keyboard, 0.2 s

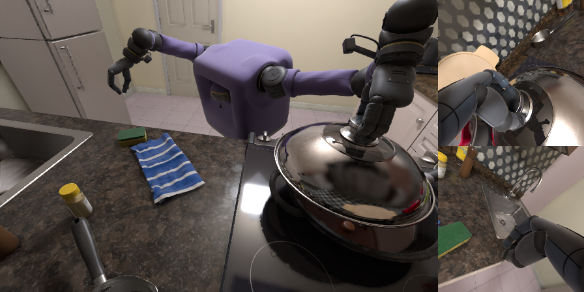R -370 297 734, -12 99 -6, -84 -13 -52, 3, tips 17 31 105, 26 49 107, 7 49 107. L 285 208 335, 0 100 1, 36 -1 93, 42, tips 18 -11 105, 26 -68 106, 7 -68 106. Camera 430, 1 61 79, 100 -1 0

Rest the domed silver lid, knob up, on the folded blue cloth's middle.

L> a43 r1 w14 e3 x15
